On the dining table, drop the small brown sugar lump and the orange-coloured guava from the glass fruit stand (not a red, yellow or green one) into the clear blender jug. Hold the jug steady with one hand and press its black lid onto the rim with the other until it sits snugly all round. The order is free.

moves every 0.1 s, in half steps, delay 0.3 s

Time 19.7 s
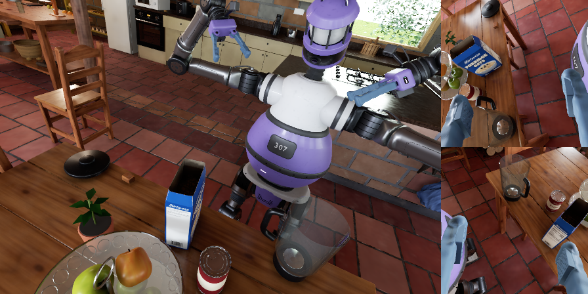C536 R520544441540561432410513459100e467575515 L604550397427566515538522590100e686571351

hold
R497506497
R490514491501502502500
R478528483503504501500
R467544473503506501500
R456558462503508503500
R447568457504508505500
R444574454506508504500
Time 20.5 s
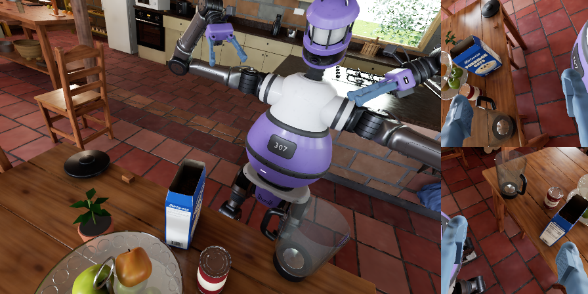C536 R515551437538563432409513462100e467577518 L604550397427566515538522590100e686571351

R443574452506510504500
R445574452505510507500
R446574453505510507500
R447574453504510505500
R449576452504510505500
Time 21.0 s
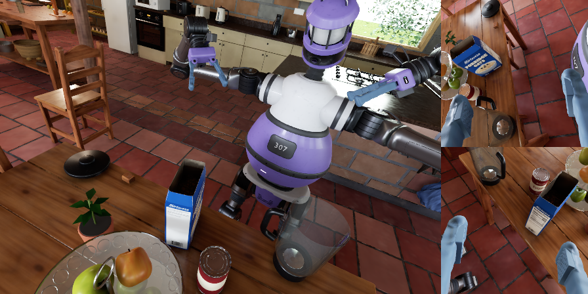C536 R501569426530567432406512469100e468582522 L604550397427566515538522590100e686571351

R449576452506510504500
R451576451506512504500
R453578450504512505500
R455576450504510505500
R454576448504510505500e497520467
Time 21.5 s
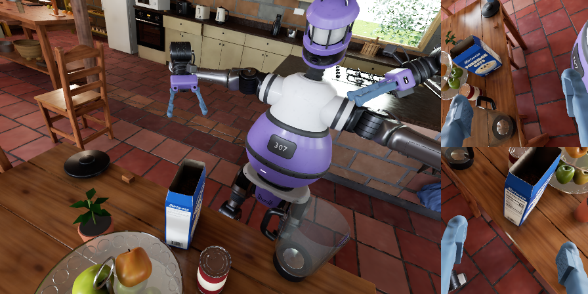C536 R486590412522572434403509478100e468588520 L604550397427566515538522590100e686571351

R456580447505510507500
R460578447505510507500
R465580448504510505500
R467580447504510505500
R470582445504510505500
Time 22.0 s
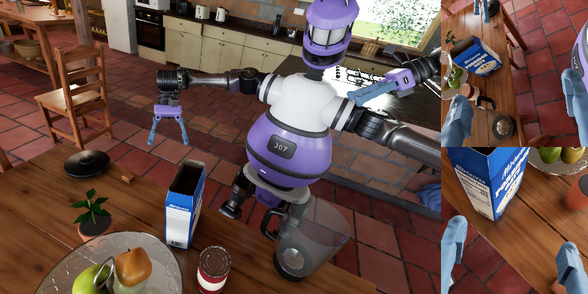C536 R474612398512576436401505487100e467595511 L604550397427566515538522590100e686571351

R479582444504510505500
R486582445506510504500
R493574448503510503500
R498566453502508504500
R500548463502506504500
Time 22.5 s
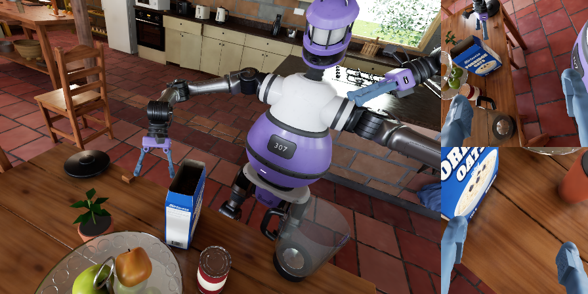C536 R466636383504580439400502496100e468604497 L604550397427566515538522590100e686571351

R501530478
R502514488
hold
hold
R502500499
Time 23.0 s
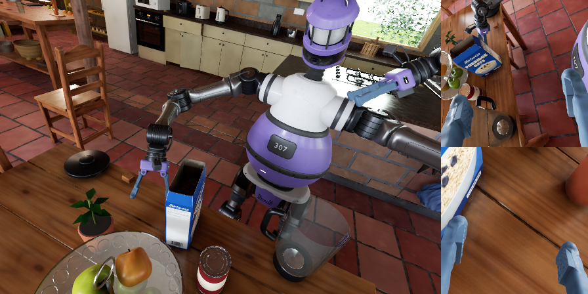C536 R465650374499581441400500501100e471610486 L604550397427566515538522590100e686571351

R502506495
R502514488
R502526480
R505536472
R509540470
R512536471
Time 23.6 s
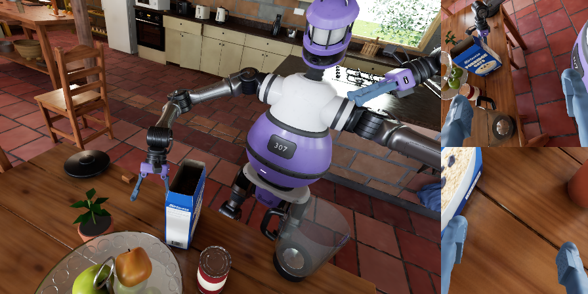C536 R465652372499581441400500501100e472611484 L604550397427566515538522590100e686571351

R517524478
R522512486
R526506494
R530502494
R532500493
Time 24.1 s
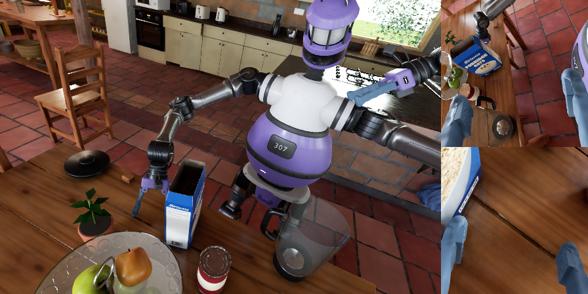C536 R468661365499581441400500501100e476615477 L604550397427566515538522590100e686571351

R532500493
R528500495
R524500496
R518500497
R513500499
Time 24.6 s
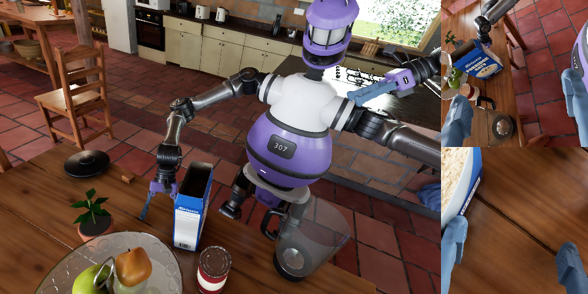C536 R475662363499581441400500502100e477616475 L604550397427566515538522590100e686571351

R508500499
hold
hold
hold
R494494502500500500491
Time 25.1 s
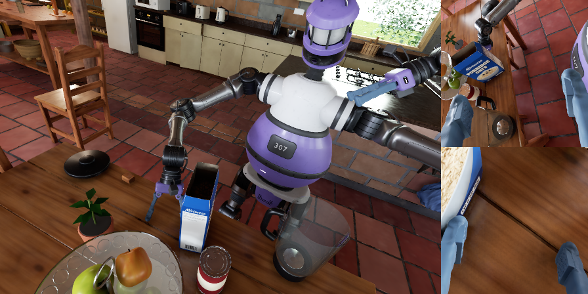C536 R480662362499581441400500502100e478617475 L604550397427566515538522590100e686571351

R491486504
R486470504497502499500
R482454503495504498500
R478436499490504498500
R480420489486506497500
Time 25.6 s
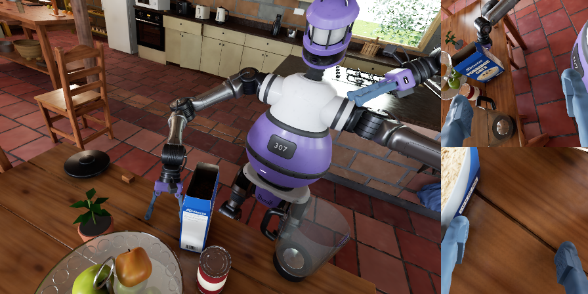C536 R478659363499581441400500501091e477616475 L604550397427566515538522590100e686571351

R484410478483508496500
R486406471481510495500
R487406460479510496500
R491412452479510496500
R494422440479510496500
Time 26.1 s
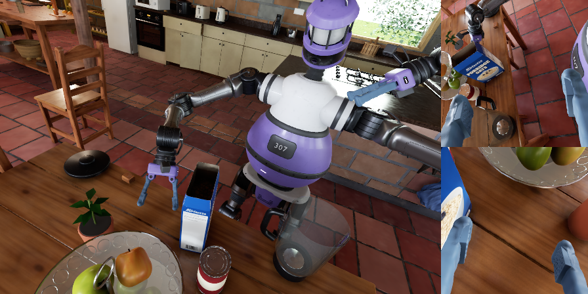C536 R473638360497573431400504507091e474611477 L604550397427566515538522590100e686571351

R500436428479510496500
R504454418479510496500
R508472412479510496500
R510492415481510497500
R511504428484508498500
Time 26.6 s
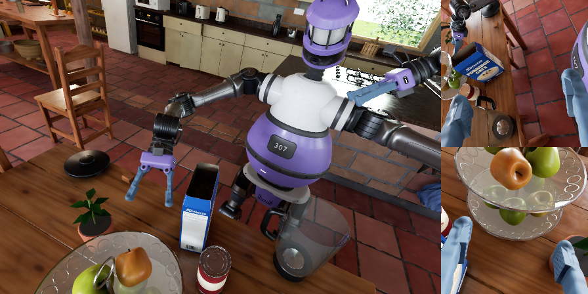C536 R472617343493558419402510516091e476607467 L604550397427566515538522590100e686571351

R509510449488506498500
R506510469491504499500
R503506486
R501504497
hold
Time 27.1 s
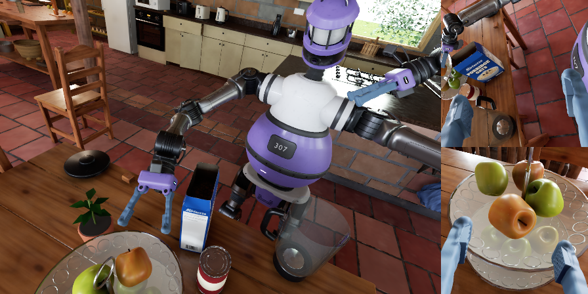C536 R474616324488546412403515521091e486607451 L604550397427566515538522590100e686571351

hold
R499504492503500501500
R499510481506500504500
R497516467507502506500
R496522458505502507500
R495524457503500503500
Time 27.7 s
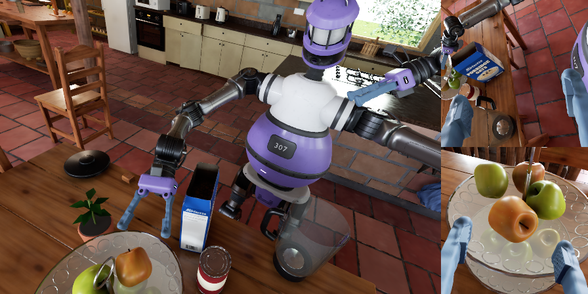C536 R474616322488545412403515521091e487607449 L604550398427566515538522590100e686571351

R493522457
R495518463
R496514471
R497510482
R498506490
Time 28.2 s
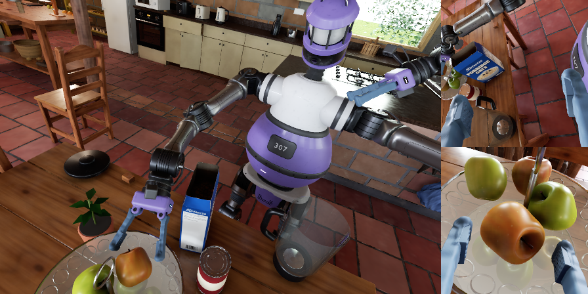C536 R472623311486549414403511522091e500600435 L604550397427566515538522590100e686571351

R498504496
hold
hold
R500500500500500500481
hold
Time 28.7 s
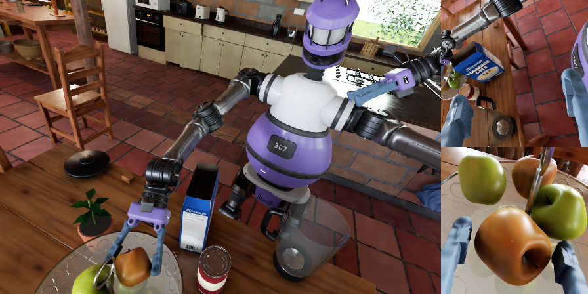C536 R472625307486549414403511522091e505597431 L604550397427566515538522590100e686571351

hold
hold
hold
hold
hold
hold
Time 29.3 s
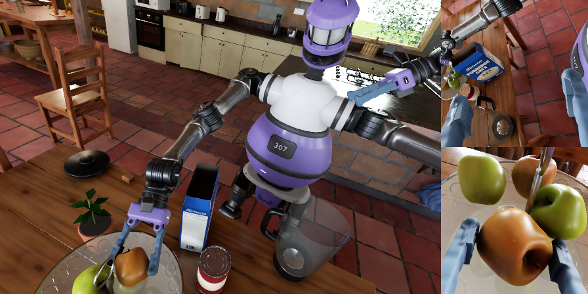C536 R472625307486549414403511522077e505597431 L604550397427566515538522590100e686571351

R500494504500500500496
R500488511
R502478521
R507468532
R510458539503498501500
R516448543
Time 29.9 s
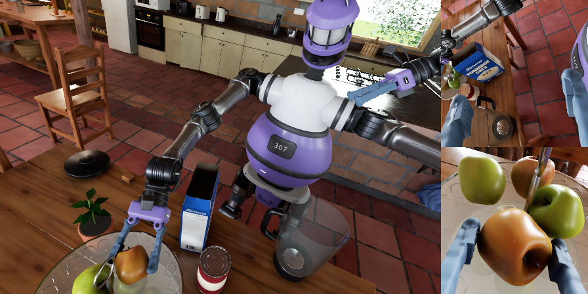C536 R472624308486549414403511522075e503598432 L604550397427566515538522590100e686571351

R529442542507494501500
R543440540512490502500
R562438535514488503500
R578444530516486502500
R589454525517486504500
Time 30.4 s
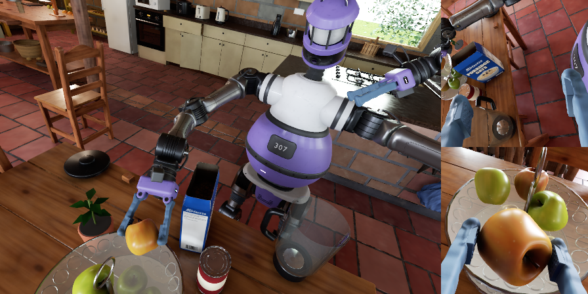C536 R477610320488552415402509520075e489599445 L604550397427566515538522590100e686571351

R594462523517486504500
R602470520516484502500
R603476517516484502500
R603480517517486504500
R603484517519486503500
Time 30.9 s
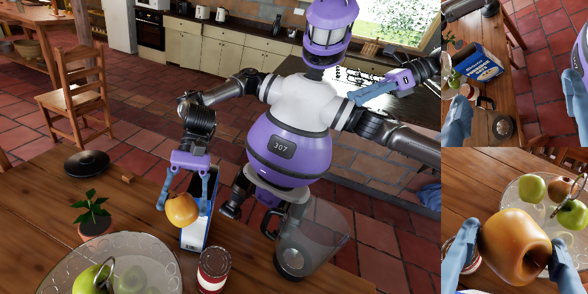C536 R497598327495562422401504510075e488593443 L604550397427566515538522590100e686571351

R605488517517486504500
R602490516516486502500
R602494516516486502500
R603498517517486504500
R604500519517486504500
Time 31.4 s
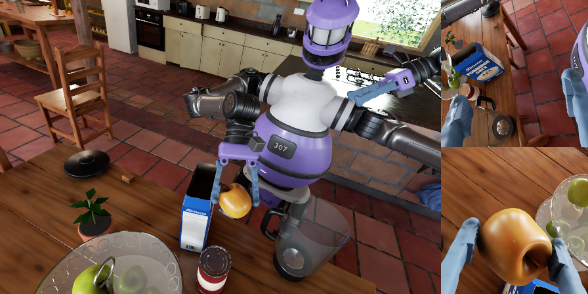C536 R526593331503574433400500496075e496586435 L604550397427566515538522590100e686571351

R604500519516486502500
R602506520516486502500
R598510522514486503500
R587512522514488503500
R574510521512490503500
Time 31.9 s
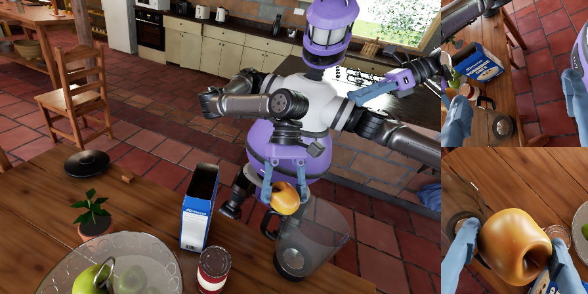C536 R555593336509584447401499483075e510579426 L604550397427566515538522590100e686571351

R552508515509492501500
R531506511504496500500
R513504505503498501500
hold
hold
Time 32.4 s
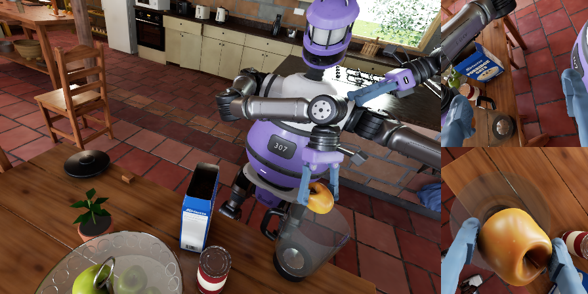C536 R578596341512590458404500473075e523577421 L604550397427566515538522590100e686571351

R501508497
R504522494
R506540489502500499500
R507554486504500500500
R509560485504500500500
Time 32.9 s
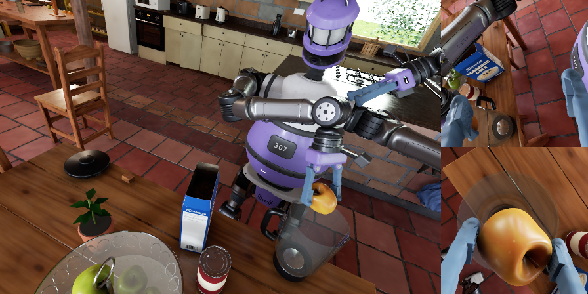C536 R579597342512591460404500472075e525577420 L604550397427566515538522590100e686571351

R507558486503500501500
R506554489503500501500
R504550490503500501500
R502548490503500501500
R501542493503500501500
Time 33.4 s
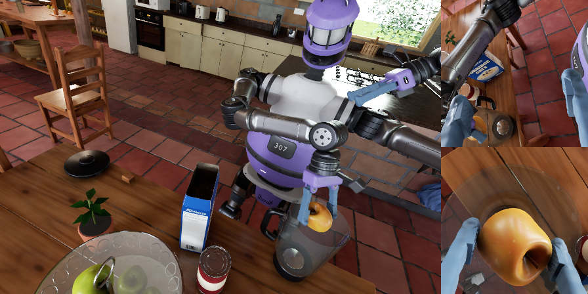C536 R581612338511592463404500472075e528583419 L604550397427566515538522590100e686571351

R502530495503500501500
R501518497503500501510
R502508499500500500508
R500502500
hold
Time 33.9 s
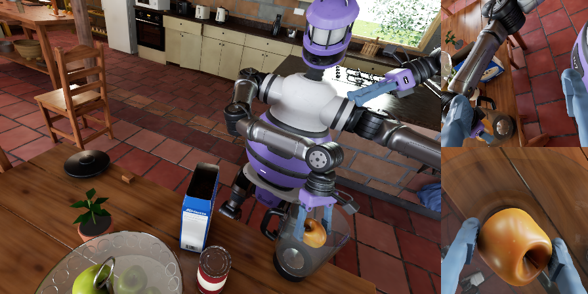C536 R582624335510593465404500472075e531588419 L604550397427566515538522590100e686571351

hold
hold
hold
hold
hold
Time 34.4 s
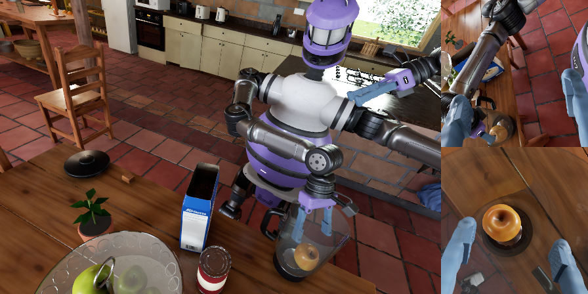C536 R582625335510593465404500472083e532589419 L604550397427566515538522590100e686571351

hold
R499490503
R500478504
R497460508
R495442513
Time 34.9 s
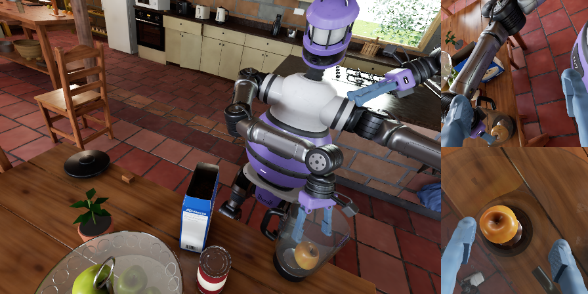C536 R582625335510593465404500472083e532589419 L604550397427566515538522590100e686571351

R491426519500504500500
R485418526500506500500e484470503
R470422537498508501500e466476508
R456432545498512501500
R440448553498514501500
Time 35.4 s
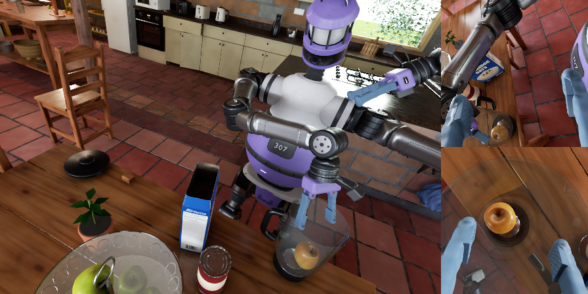C536 R581609339510593465404500473083e528581419 L604550397427566515538522590100e686571351

R428466561498514501477
R418480563498516501500
R413492563500516500500e416500544
R412502563500516500500e414496554
R411510561498516501500e415504562
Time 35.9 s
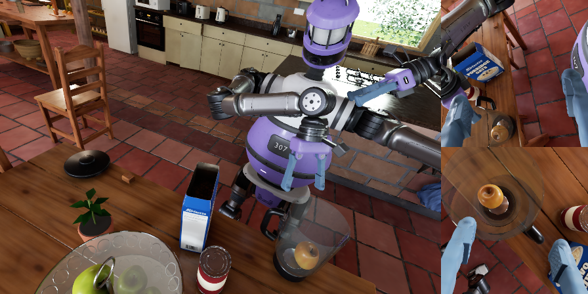C536 R565594354505592461401499485074e509578427 L604550397427566515538522590100e686571351

R410514560500516500500e424518562
R409518558500514500500
R411522557498514501500
R410528555500516500500
R409528551500516500500
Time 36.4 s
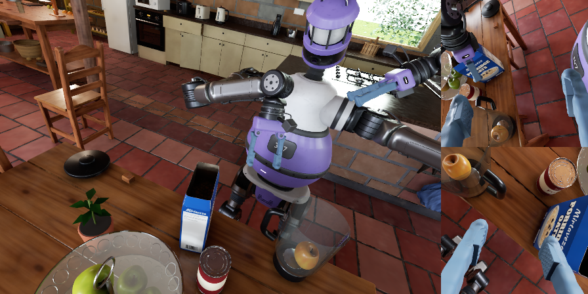C536 R543595369499591459400499499060e490580440 L604550397427566515538522590100e686571351

R409530551498516501500
R410534549498516501500
R409536547498516501500
R411538546498516501500
R410540544498514501500
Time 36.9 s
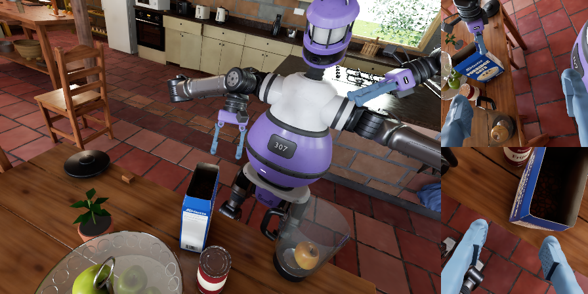C536 R518602385493590457401499514060e474587462 L604550397427566515538522590100e686570351

R409542541498514501500
R410544540498516501500
R412546537498516501500e496520578
R411548535496516502500
R413552535496516502500
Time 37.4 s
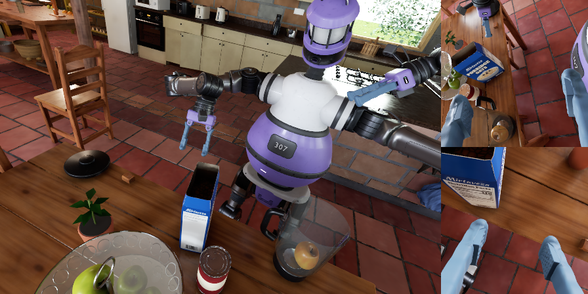C536 R493613398486589456404499528060e467593488 L604550397427566515538522590100e686570351

R412552533498516501500
R412556528498516501500
R413558526496516502500
R415560525496514502500
R418560522498514501500
